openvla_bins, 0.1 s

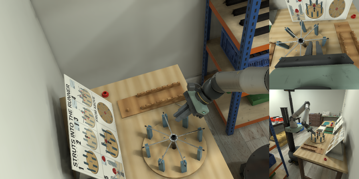R 169 107 1396, -66 60 45, -26 -74 62, 11. Base. Camera 1313, -11 -61 -79

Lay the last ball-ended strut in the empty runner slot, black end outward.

132 122 133 130 138 138 26 128 128 128
